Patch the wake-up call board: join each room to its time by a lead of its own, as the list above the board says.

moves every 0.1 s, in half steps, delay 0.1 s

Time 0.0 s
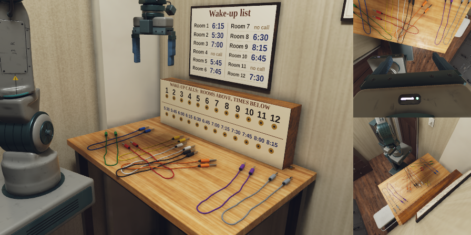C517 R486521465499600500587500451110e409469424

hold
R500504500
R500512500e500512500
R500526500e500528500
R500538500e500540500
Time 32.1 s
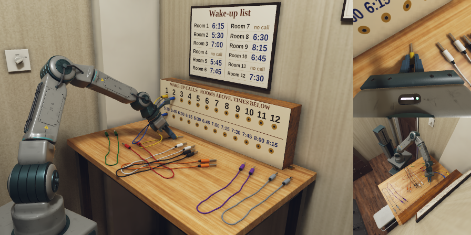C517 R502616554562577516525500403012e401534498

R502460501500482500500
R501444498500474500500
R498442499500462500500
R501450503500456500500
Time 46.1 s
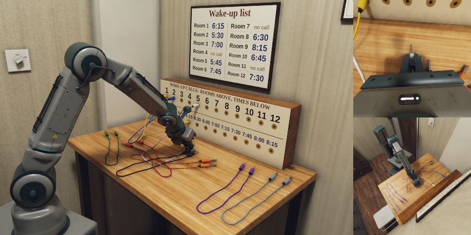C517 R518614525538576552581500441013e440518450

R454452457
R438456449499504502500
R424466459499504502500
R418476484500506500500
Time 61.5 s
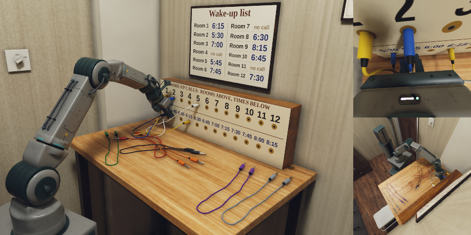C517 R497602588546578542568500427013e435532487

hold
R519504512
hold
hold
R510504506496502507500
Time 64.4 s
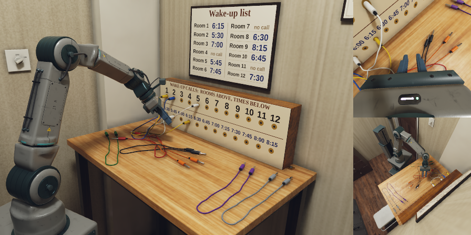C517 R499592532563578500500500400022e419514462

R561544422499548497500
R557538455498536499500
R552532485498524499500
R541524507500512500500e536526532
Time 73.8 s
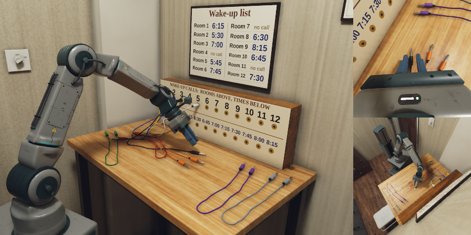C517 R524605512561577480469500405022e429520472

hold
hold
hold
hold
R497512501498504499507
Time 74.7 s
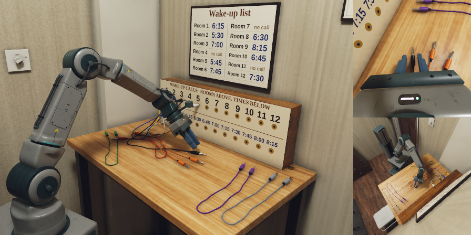C517 R524610513560576477464500407029e430523476

R499526502
R500512500
R501504498500500500471
hold
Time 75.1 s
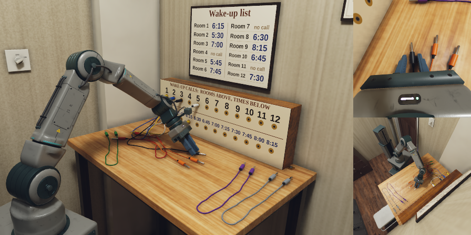C517 R524616513560576475461500408029e431526479

hold
hold
R502502501500498500500
R501494503500492500500
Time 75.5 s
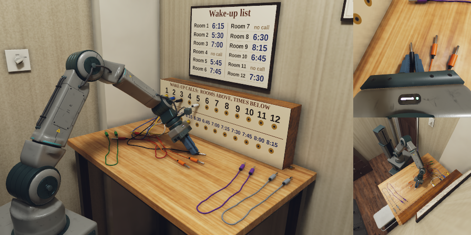C517 R524616512560576475461500408013e431525479

R501482503500482500500
R502464504502464501500
R505452508500448500500
R507450516500434500500
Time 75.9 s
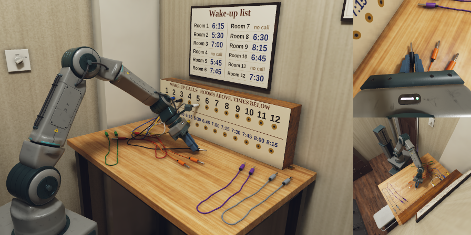C517 R524611513563577487479500402013e430522474

R506458528500426500500
R511470531500428500500
R514480535500434500500
R520488539500438500500
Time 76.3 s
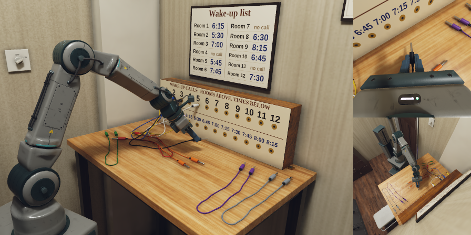C517 R526603519561577519530500405013e429516460

R530494542500444500500
R537500542500454500500
R538504538502466501500
R526504526502480501500
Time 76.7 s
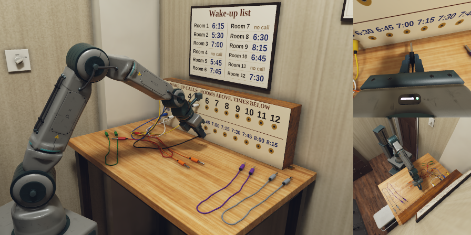C517 R532602528550577540562499422013e442519451

R515504514500490500500
hold
R502500501
hold
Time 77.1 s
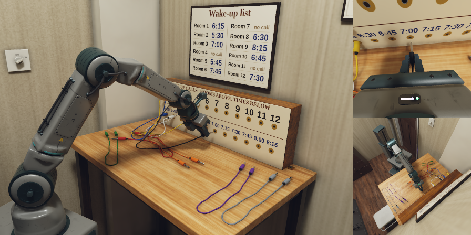C517 R535603531547577543568500426013e449522449

hold
R506500509
R513500517
R516500520
R516498515503500499500
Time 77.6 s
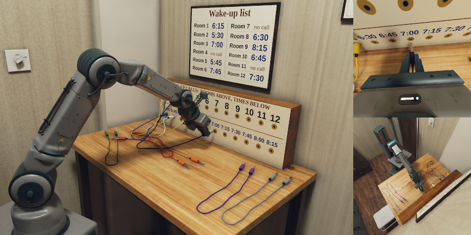C517 R536603532547577543568500426013e450523451

R516500515
R518500516501498498500
R519498519
R519498519
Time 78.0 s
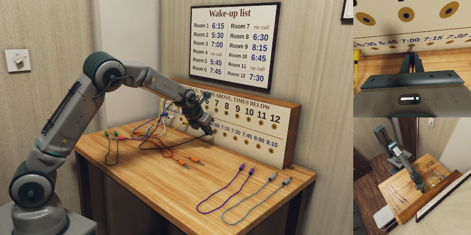C517 R540603536547576544568500427013e453525453

R519498522
R521500523504500498500
R521500523505500496500
R514498516
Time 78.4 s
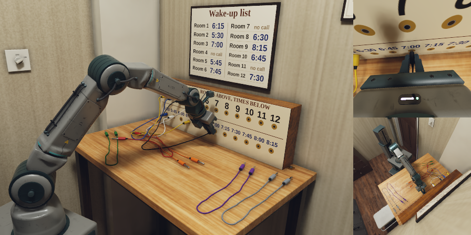C517 R543603539547577544568500427013e456528455

R512498515
hold
hold
R507498507
R503500502501500498516
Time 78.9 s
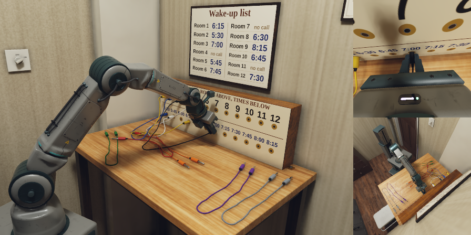C517 R543603539547577543568500426013e457529455

R502500501
hold
hold
R499498497
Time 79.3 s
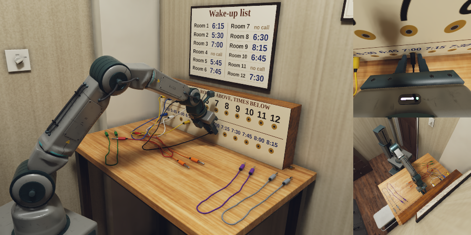C517 R543603540547577544568500427029e456528456

R493494493500506500500
R484488485500514500500
R466476471500526500500
R452468456500538500500
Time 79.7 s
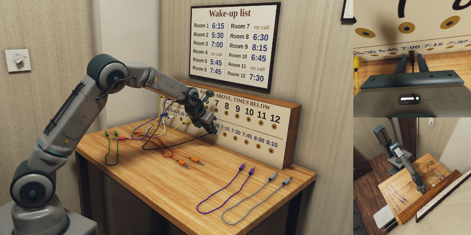C517 R542602538549576541564500423029e453526456

R444462443500548500500e404454513
R443464433500556500493e408462508
R451478424500566500500e424474509
R461494416500572500500
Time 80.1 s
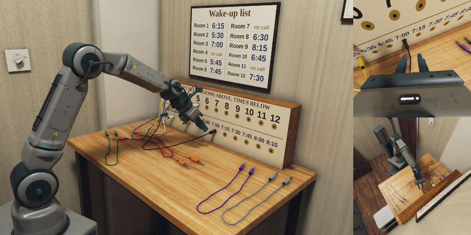C517 R531595526560576524536500407027e435517458

R475514409499578502500
R481526406499584502500
R486536413499584502500
R487540426500578500500
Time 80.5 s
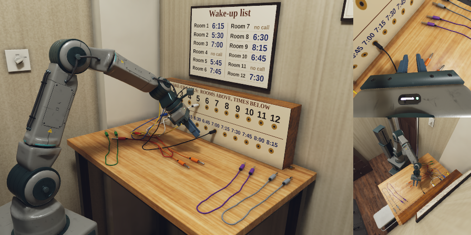C517 R525596508563577489482501402022e427516462

R490540449497562501500
R494534472497546501500
R497522489500528500500
R498512496500512500500
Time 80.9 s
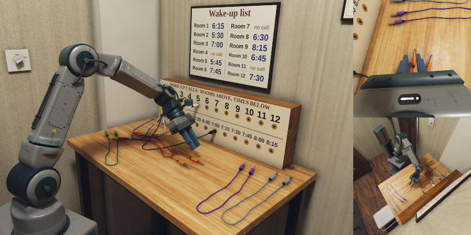C517 R523604496552577462440500420022e430520470

hold
hold
hold
R500510500500504500507
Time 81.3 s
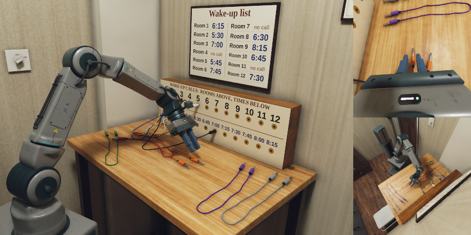C517 R523605496549577459436500423022e431521472

R497524501500508500500
R497542501500508500500
R496548500500508500500
R498540499
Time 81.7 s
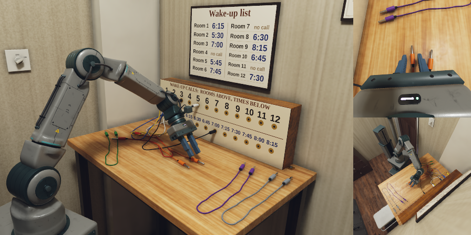C517 R522611496547576456432500427029e433523475

R499526502
R500512500
R500504500500500500471
hold
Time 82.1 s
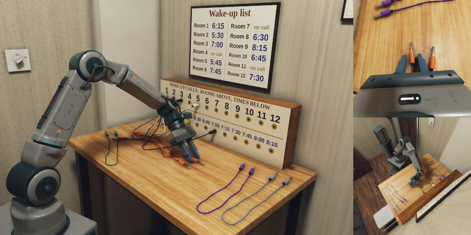C517 R522616496547576456431500428028e434525477

hold
hold
hold
R502496501502496501500
R502486504502490501500
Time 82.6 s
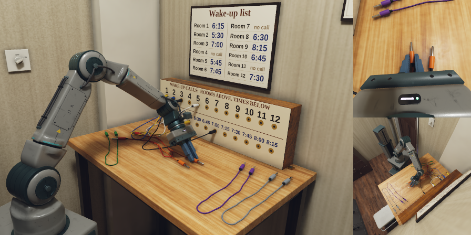C517 R522616496547576455431500428013e434525477

R501468506500480500500
R497454512500470500500
R493448526500454500500
R489450543500440500500
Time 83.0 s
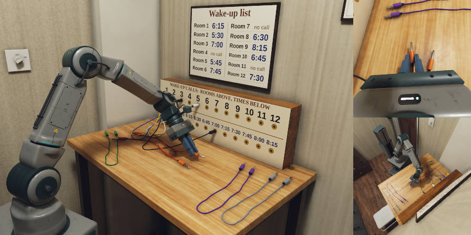C517 R522609498553577465445500417013e431522472

R486458560500430500500
R482464569500424500500
R481468575501422498500
R478468576501420498500
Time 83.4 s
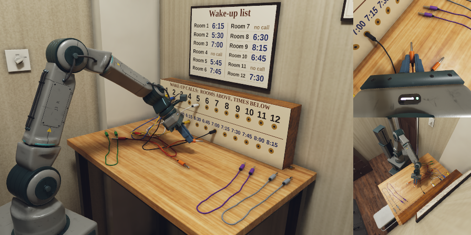C517 R518600511564577496494500400013e424515462

R481472575500424500500
R487478572500428500500
R504492569500440500500
R520506562500452500500
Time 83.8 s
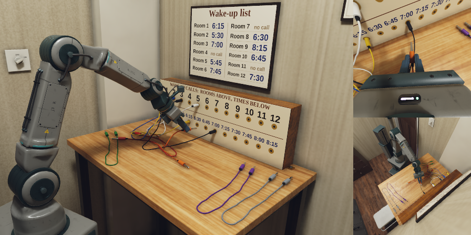C517 R515595527557577529546500411013e424513454

R536524556502466501500
R546534548502478501500
R541532540500486500500
R531526529500490500500
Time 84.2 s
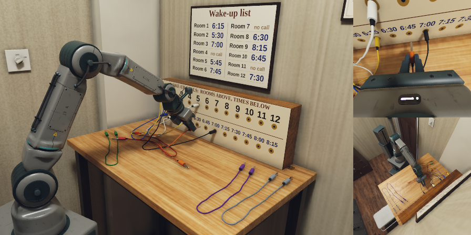C517 R522600538549577541565500424013e436517456

R516514515501494498500
R508506505
R501500503500498500500
hold
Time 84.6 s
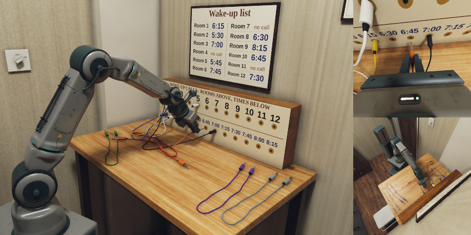C517 R526603541548576544568500426013e442521458

hold
hold
R506500506
R512500510499498502500
R515502514
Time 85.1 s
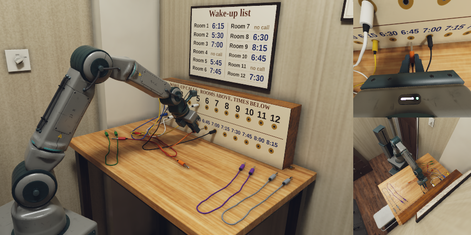C517 R526603541547577544568500427013e443521458

R516500512
R516500515
R518500516
R519500519501500498500
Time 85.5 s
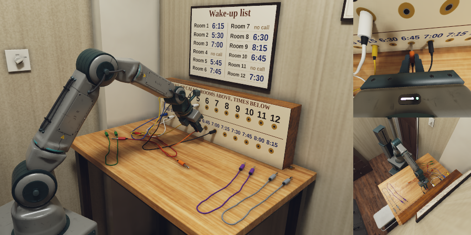C517 R529603544546577544569500427013e447523460

R519500519
R521500520
R522498521
R521500523505498496500
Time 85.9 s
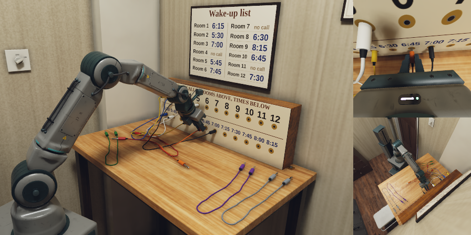C517 R532603547546578543568500427013e449526462

R514498516
R512498515
hold
hold
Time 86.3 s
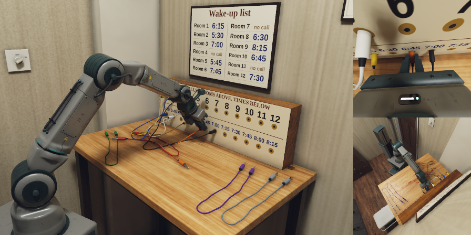C517 R534603548546578544569500427013e451527463

R507500507502500497500
R501500503501500498516
R502500501
hold
R500500500
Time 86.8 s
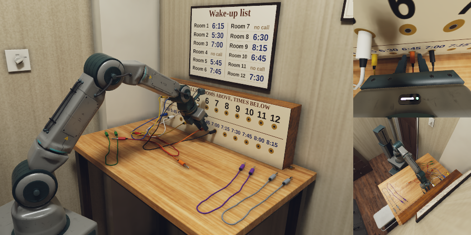C517 R534603549546577544569500427029e450527463

R497498498
R490494494500506500500
R484488485500514500500
R466476471500524500500
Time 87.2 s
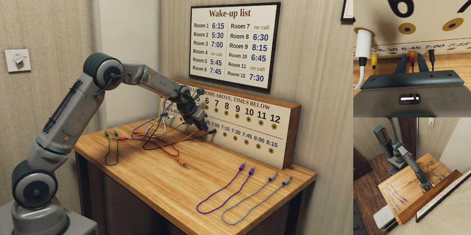C517 R533602548547577543568500426029e449526463

R453468454500536500500e422460500
R443462440500546500500e409460497
R442464431500554500500e409466495
R450476419500564500500
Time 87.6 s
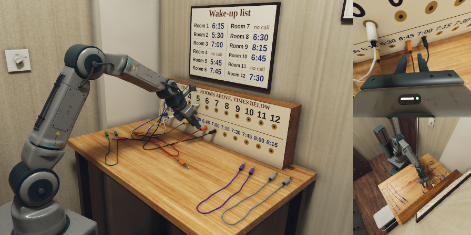C517 R524597539556577531548500412029e434519463

R461490407500572500500
R472508398499580502500
R477518391499586502500
R479522387498588499500
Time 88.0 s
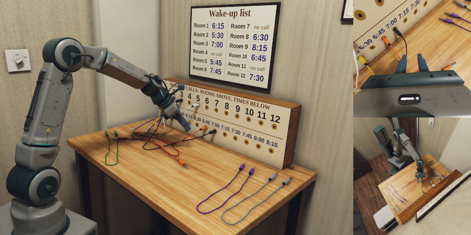C517 R516594520564577501500501400029e421515463

R479524387498588499500
R481528398497584501500
R484532417499578502500
R488534443499564502500
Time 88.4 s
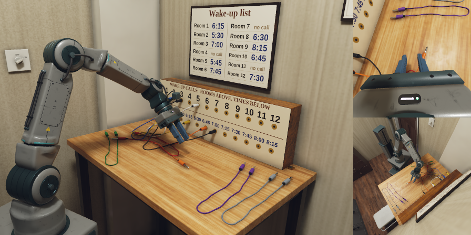C517 R512599498553577463442501419029e421516467

R491532466499546502500
R495522485497526501500
R498510496498512499500
R500504500
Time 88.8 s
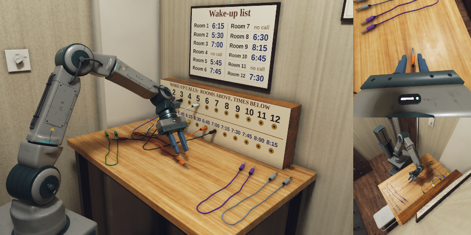C517 R510605489536577447417500444029e425521474

hold
hold
hold
R500510500
R500524500502502501500
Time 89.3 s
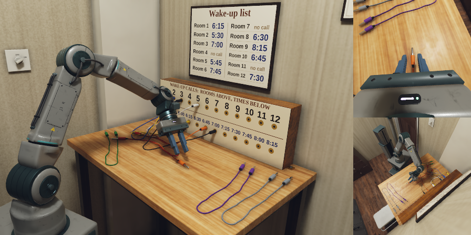C517 R510605489536576446416500445029e426521475

R500540500502504501500
R500548500500504500500
R500540500
R500526500
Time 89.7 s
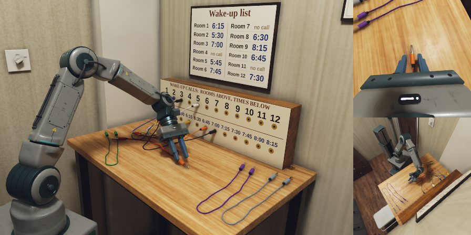C517 R510613489534577446415500447029e427523478

R500510500
R500504500500500500471
hold
hold
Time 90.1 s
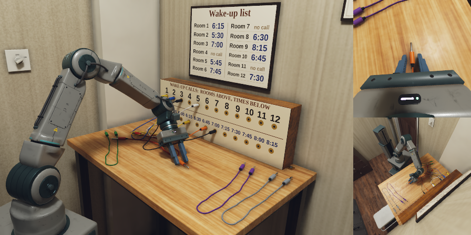C517 R510616489534576445415500447025e428525479

hold
R503502502
R503494502500498500500
R503482502500492500500
